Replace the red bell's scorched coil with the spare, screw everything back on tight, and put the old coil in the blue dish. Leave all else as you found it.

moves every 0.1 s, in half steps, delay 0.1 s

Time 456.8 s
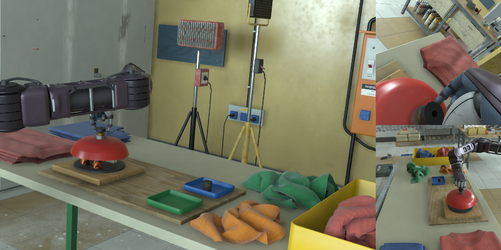C512 R438591639499600500407499536022t513515604i513564605m505537562r492534555l482532550e466549567

R496498498499454497500e467478537
R496500498499458497500e461460538
R497498501500474500500
Re487482511
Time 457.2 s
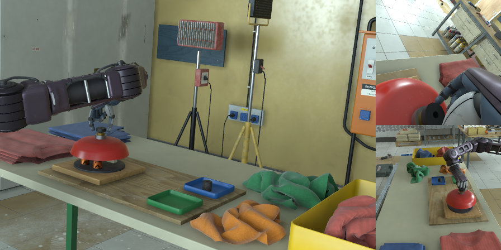C512 R438591639500600500401500510022t513515604i513564605m505537562r492534555l482532550e460545573

hold
hold
R498500499
Rt500505500i500494500
R498500499501502498500
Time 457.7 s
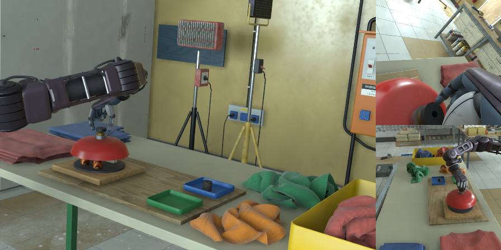C512 R438591639500600500400500509021t513516604i513563606m505537562r492534555l482532550e459543574

R498500499501504498500i500494500
R498498499501508498500t500504500i500494500
R498498499500510500500i501494499
R496498498500516500500t501510498i502488497m500500498r500500498l500501498
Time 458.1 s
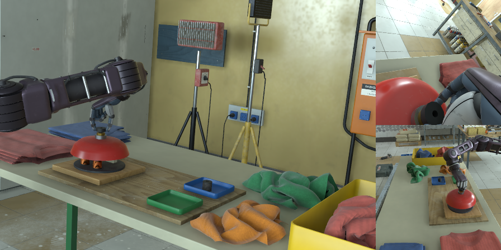C512 R438591639501600500401501513016t513519605i512559606m505537562r492534555l482532550e460542573

R498500499500530500500t502517495i503482494m500500497l501500498
R498500499499566497500r500500497
R498498499501600498500t503519495i502481494m500500497l501500498
R498498499503616499500t503518495m500500497r500500498
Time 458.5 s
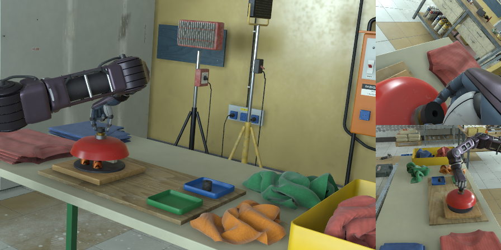C512 R438591639502600499411502545014t512521604i514558605m505537560r492534553l483533548e464540568

R498498499504614502500r500500498l500500498
R496498500502590501500m500500497r500500498l500500498e465402481
R496498500502564501500
R496498500500550500500m500500498r500500498l500500498
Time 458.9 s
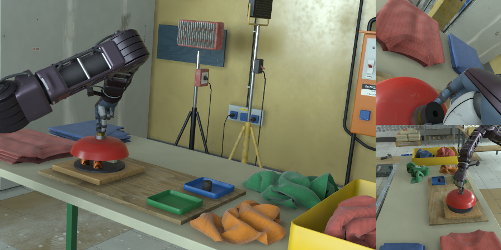C512 R438591639501600500466500594014t512521604i513557605m505537556r492533551l482533545e461520559

R498498499500548500500m500500498r500500498l500501498e431430518
R498498499500550500500e447452514
R496498498500552500500e465472511
R498498499500558500500t504518495m500501499r500501499l500501499e473482513
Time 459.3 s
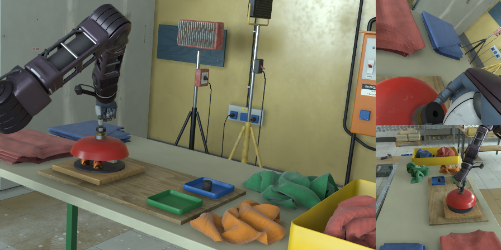C512 R438591639500600500496500600014t512521604i513558605m505537554r492533549l482534543e451510561

R498498499501560498500e484494512
R496498498501562498500e498510512
R496500500502580501500e508530523
R497498501502604501500r499501499e509550541
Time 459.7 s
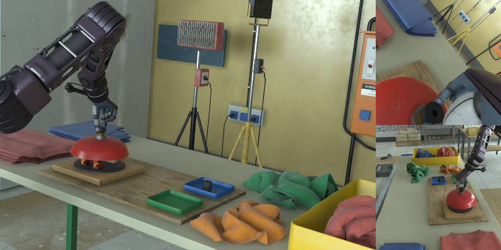C512 R438591639500600500546500589014t513521604i513558606m505538553r492534548l482535543e449511565

R497498501500620500500e488550560
R497498501500624500500e450528568
R496500498500626500500e416510571
R496500498499622497500e400506567
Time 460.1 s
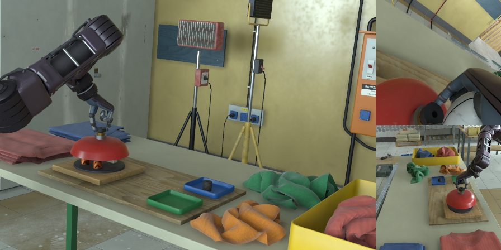C512 R438591639500600500597500524015t513520605i513557605m505538553r491535547l482535543e441517577

R496498500498584499500e423504545
R496498500500538500500
hold
hold
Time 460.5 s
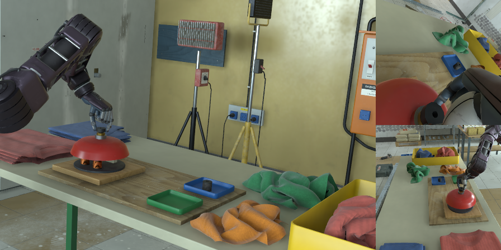C512 R438591638501600500599499486015t513520605i513557606m505538553r491535547l482535543e431517583

R496498500499494502500t503516496i501485496r500501500
R496498500499482502500t501507499i500493499
R498498499499448502500t500499500i501500500r500499500e534488475
R498500499500414500500t499497500i501502500r500499500
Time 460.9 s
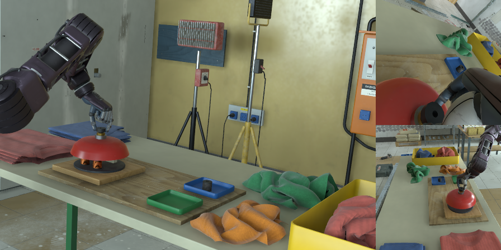C512 R438591639500600500600500495015t514520605i512558606m505538553r491536547l482535543e432517582

R496500498500394500500t499495500i501504500e588500443
R496500498500390500500t499495500i500505500m500499503r500500503l500500502e607526437
R498498499499390502500t499497500i500504499m500499506r500499503l500499503
R500498500500390500500t500499500i500502499m500499506r500499506l500498505
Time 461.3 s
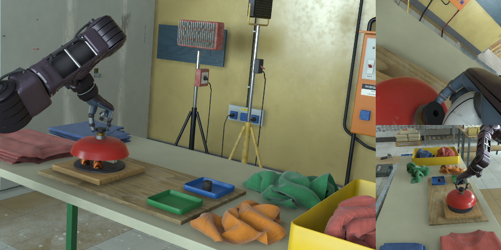C512 R438591639500600499570501572023t513515605i513564606m505537556r492534549l482534544e453519568

R498498499500392500500i500500499m500500505l500499503
R498500499499392502500i500499500m500500504l500500503e555530448
R500500500501400503500r500500502l500500502
R499500502502408501500r500500502e546564475
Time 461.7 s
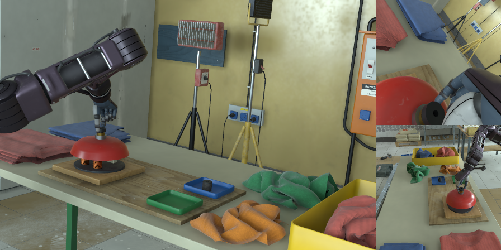C512 R438591638501600499509501600023t513515605i513564605m505537561r492534554l481533548e462523559

R499500502502412501500e543588487
R500500500500410500500l501500501
R500500500500408500500
R496500500500400500500
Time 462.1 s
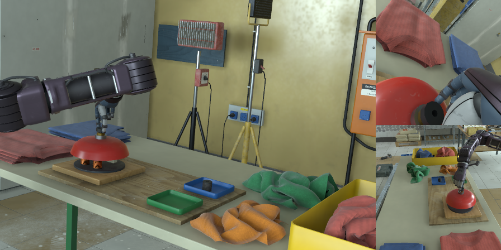C512 R438591639500600499449501586023t513515605i513563605m505537562r492533555l482533549e470538556

R496500500500398500500
R496500500502414501500
R496500498500438500500e471510541
R496500498500450500500e469488536
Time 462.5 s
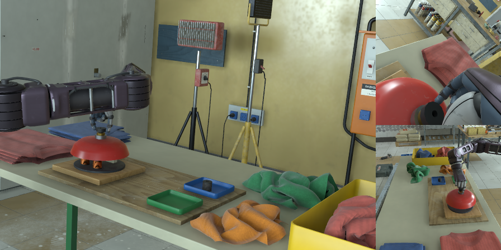C512 R438591639499600500406500534023t513515605i513563605m505537562r492534555l482533550e465550568

R496500498499454497500e464470542
R497498501501462498500e463458535
R499496502501480498500
hold
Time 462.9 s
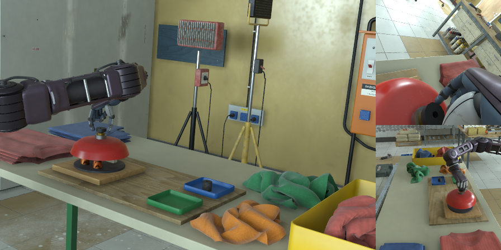C512 R438591639500600500400500509023t513515605i513563605m505537562r492534555l482533550e459543574

hold
R498500499
Rt500506500i500496500
R496500498500502500500
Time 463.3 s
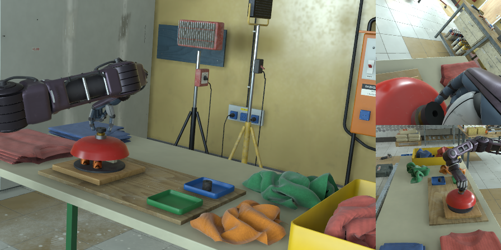C512 R438591639500600500400500509022t513515605i513563605m505537562r492534555l482533550e459543574

R496498498500506500500i500496500
R498498499500508500500i500496500
R497498501500512500500t500499500i499496500
R497500501500518500500t501504499i500497499
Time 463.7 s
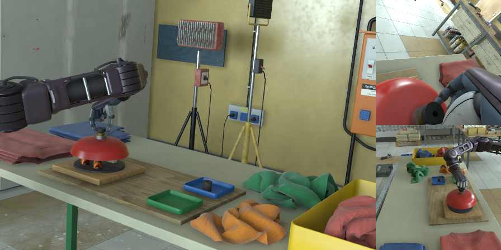C512 R438591639500600500401500515017t512519605i513559606m505536562r492534555l482533550e460543573

R498500499501540498500t501512497i501491498m500500499r500500498l500500499e523480465
R499500497501578498500t502519495i502485496m500500497l500500498
R499498497501608498500t502519494i502483495r500500497
R496498498502618501500t502518495m500500497l501500498
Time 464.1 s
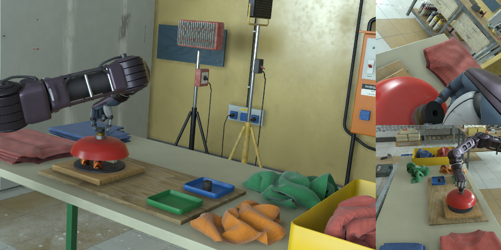C512 R438591639501600499420501560014t512522604i513559605m505537560r492533553l482533548e466536562

R496498500502606501500m500500497r500500498l501501498
R496498500502580501500i502482495r500500498
R496498500500560500500m500500497r500500498l500500498
R497498501500550500500
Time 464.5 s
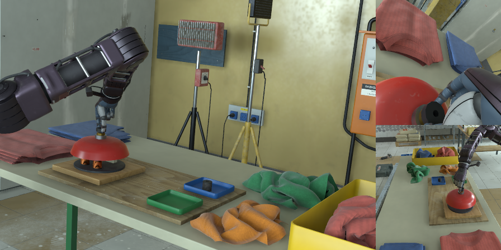C512 R438591638500600500465500594014t512521604i513559605m505537557r492534551l483534546e463523558

R497498501500548500500m500500498r500500498l500500498e435434519
R498498499500550500500m500500498r500500498e454458514
R498498499500554500500e467476511
R497498501500558500500e475486512
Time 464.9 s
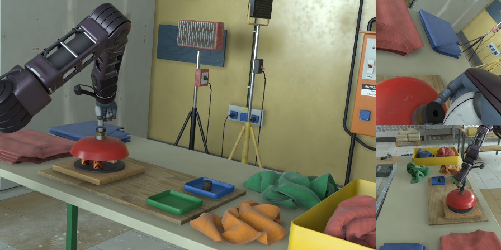C512 R438591638500600500499500600014t512521604i513559605m505537554r492533549l482534544e451510561

R497498501500560500500m500501499r500501499l500501499e488500514
R497498501500566500500e501514514
R497498501500588500500e508536527
R497498501501610498500e505552546
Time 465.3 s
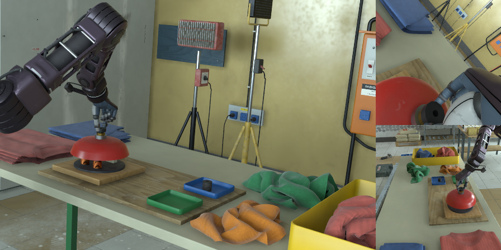C512 R438591638500600499543501590014t512521604i513559605m505538553r492534548l482535543e448510564

R497498501501620498500r500501499
R498498499500622500500
R498498499500624500500e413508569
R498500499500612500500e404502560
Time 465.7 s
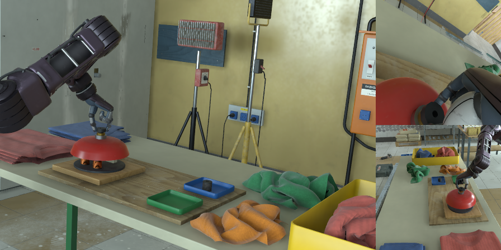C512 R438591639500600500599500516015t512520604i513558605m505538553r492535547l482535543e439518578

R496498500501570498500
Rt503519495i502484495r499501499
hold
hold
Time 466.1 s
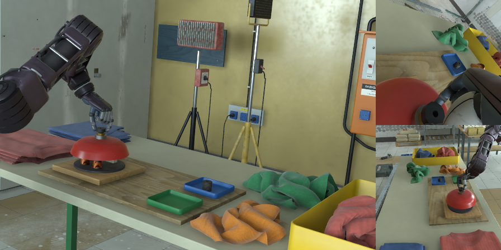C512 R438591639500600500599500485014t512521604i513558605m505538553r491536547l482535543e431518583

R498498499500492500500t502513497i502488497
R498498499500482500500t500504499i500496499
R498498499499448502500t499498500i500501500
R498498499500412500500t499496500i500503500e556482455
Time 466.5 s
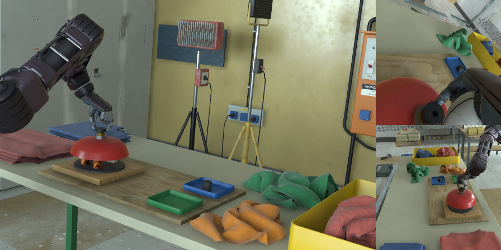C512 R438591639500600500600500495015t513520605i512559605m505538553r491536547l482535543e432517582

R499498497500394500500t499495500i501505500e588500443
R499500497500390500500e607526437
R498500499500392500500i500502500
R497500501500390500500m500499504r500500501l500500501
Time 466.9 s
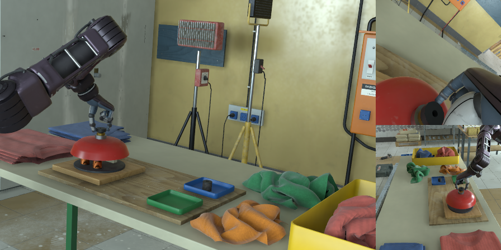C512 R438591639500600499569500572023t512516604i513564605m505538553r491536547l482535543e453519568

R496498498499392502500i500499500m500499506r500498505l500498505
R498500499499392502500t501500500m500499506r500499504l500499504e556530446
R500500500502402501500m500500505r501498504l500499502
R499500502502408501500m500500504r500500504l501500501e546564475
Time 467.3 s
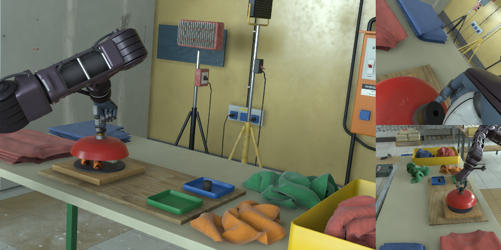C512 R438591638500600499501501600022t512515604i513563605m505536560r491534551l481533547e464525558

R499498502502410501500l501500501e543588487
R500500500500410500500l500500502
R498500499500408500500r500500502
R496500500500400500500
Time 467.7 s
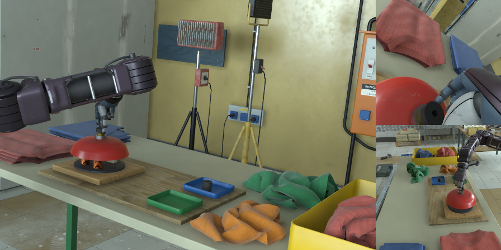C512 R438591638500600500448500586022t513515604i513563605m505536562r491534554l482533548e470538556

R496500500500398500500l501500501
R497500501502416501500
R496500498500438500500e470506543
R497500496501450498500e471488537
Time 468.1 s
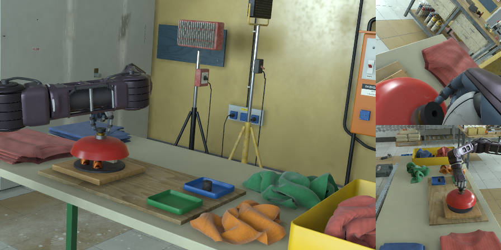C512 R438591639499600500406499534022t513515604i513563605m505536562r492534556l482533549e465549568

R496500498501452498500e465474540
R497498501501462498500e464460533
R499496502501480498500
hold
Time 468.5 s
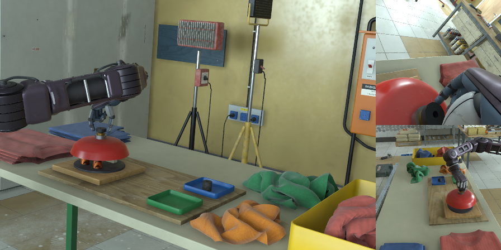C512 R438591639500600500400500509022t513515604i513563605m505536562r492534556l482533549e459543574

hold
hold
R496500500498502499500t500505500i500495500
R496500500498506499500
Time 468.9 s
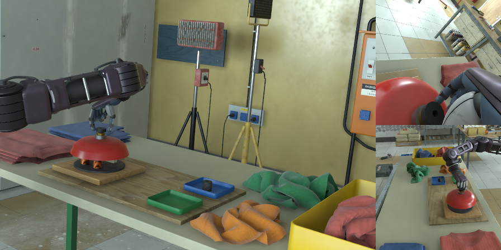C512 R438591639500600500400500509022t513515604i513563605m505536562r492534556l482533549e459543574

R498500499500510500500t500505500i500495500
R498498499500520500500t500499500i500495500
R498498499501558498500t500503499i500496499e533474452
R498500499499598497500t501511497i501489497m500500498r500500498l500500499
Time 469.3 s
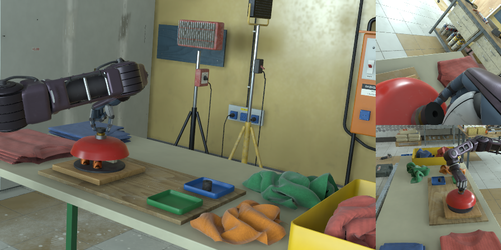C512 R438591639501600499404501528017t512518605i513559606m505536562r492534556l482533549e462541570

R499498497501618498500t502518495i502484495m500500497l500500498
R498498499502616501500t502518496i502482495r500500497
R496498498504596502500t503517496m500500497l501500498
R496498500502570501500m500500497r500500498l501500498
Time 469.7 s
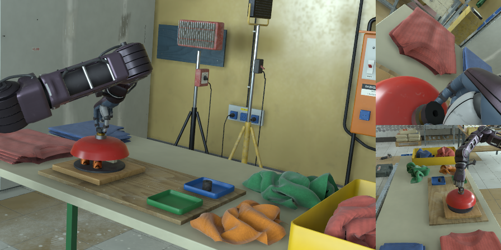C512 R438591639500600499446501584014t512521604i513558605m505536559r492534553l482533548e466531559

R496498500500554500500r500500498
R497498501500548500500m500500497r500500498l500500498
R498498499501550498500e433432519
R496498498500552500500m500500498r500500498l500500498e449456514
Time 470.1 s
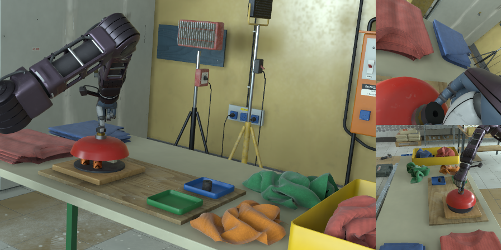C512 R438591639500600500482500598014t512521604i513558605m505537556r492534551l482533545e457515560

R496498498500554500500m500500498r500500498e465474511
R498498499500554500500e473484513
R497498501501554498500e484494512
R497498501500564500500i503481494m500501499r500501499l500501499e499512515
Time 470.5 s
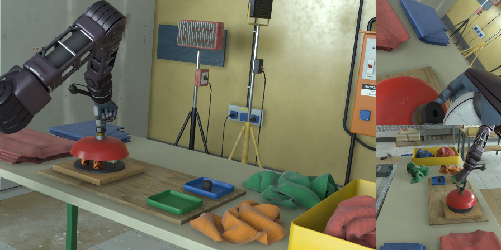C512 R438591638500600499519501598014t513521604i512559605m505537554r492534549l482533544e448508562

R497498501500590500500e508534527
R497498501500612500500e507554547
R497498501501624498500e482550563
R498500499501626498500i502482494r500501499l500501500e442526569
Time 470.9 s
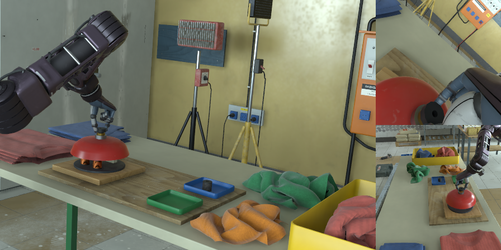C512 R438591639500600499582500557015t513520604i513557605m505538553r492534548l482534543e447517571

R496500498501626498500e410508570
R496498498500612500500e404502560
R496498500500566500500
hold
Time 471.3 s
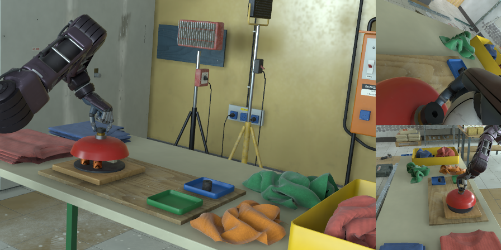C512 R438591639500600500599500487015t512521604i512558605m505538553r492535547l482535543e432518583

R498498499500502500500
hold
hold
R496498498501494498500t501511497i502488497
R496498498501482498500t500503500i500497500
